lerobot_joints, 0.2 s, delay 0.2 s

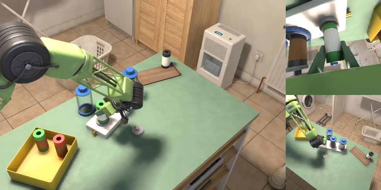R joints 9 48 91 42 68 -140, 886 14 103, -18 65 -74, -97 -26 1, 44. Torso joints 658. Base. Camera 409 -748 1054, 50 52 -69, 74 -67 3
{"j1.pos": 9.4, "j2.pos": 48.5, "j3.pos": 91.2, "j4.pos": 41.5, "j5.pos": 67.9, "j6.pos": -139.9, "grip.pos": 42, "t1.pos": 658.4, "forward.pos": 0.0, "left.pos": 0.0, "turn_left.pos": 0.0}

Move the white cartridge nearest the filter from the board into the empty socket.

{"j1.pos": 9.4, "j2.pos": 48.5, "j3.pos": 91.2, "j4.pos": 41.5, "j5.pos": 67.7, "j6.pos": -140.0, "grip.pos": 59, "t1.pos": 658.4, "forward.pos": 0.0, "left.pos": 0.0, "turn_left.pos": 0.0}
